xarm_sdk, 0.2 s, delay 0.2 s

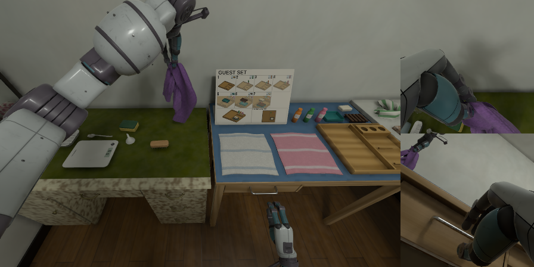R 465 -312 656, 97 1 -24, 24 0 97, 26, tips 21 35 153, 30 81 154, 5 81 154. L 907 116 1120, 5 3 -100, -84 -54 -6, 0, tips 18 -45 153, 30 -62 155, 6 -65 156. Base. Head 0 46. Camera 217 0 1393, 70 0 -72, 0 -100 0
right.set_servo_cartesian([465.2, -311.7, 656.5, 103.9, -0.1, 90.5])
right.set_gripper_position(186)
right.move_thumb(21.5, 34.5, 153.1)
right.move_index(29.7, 81.1, 154.5)
right.move_middle(5.4, 80.9, 154.1)
left.set_servo_cartesian([907.5, 116.0, 1120.0, -176.6, -0.1, -57.3])
left.set_gripper_position(0)
left.move_thumb(17.9, -44.8, 153.5)
left.move_index(30.4, -62.2, 154.8)
left.move_middle(5.7, -64.9, 155.7)
base.move(0.0, 0.0, 0.0)
head.move(-0.1, 45.8)

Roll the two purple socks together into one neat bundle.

right.move_thumb(21.8, 35.1, 153.2)
right.move_index(29.6, 81.6, 154.1)
right.move_middle(5.8, 81.6, 154.8)
left.set_servo_cartesian([906.5, 116.0, 1118.0, -176.7, -0.2, -57.3])
left.move_thumb(24.0, -73.3, 142.9)
left.move_index(28.0, -42.9, 146.3)
left.move_middle(6.6, -54.3, 150.3)
